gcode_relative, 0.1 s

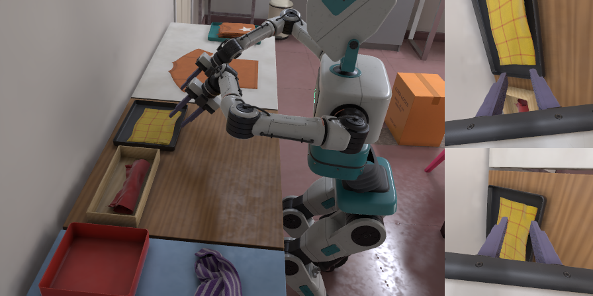R 636 -202 120, 65 6 -76, -76 -6 -65, 44. L 619 19 120, 65 2 -76, -76 -3 -65, 44. Base. Camera 247 1343 964, 12 -81 -58, -98 -19 5

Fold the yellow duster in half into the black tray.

T1 G91 G1 X-5.1 Y-3.4 Z15.3 A0.1 B0.1 C0.0 S50.4
T2 G91 G1 X-5.6 Y2.7 Z15.3 A0.0 B0.0 C0.0 S50.3
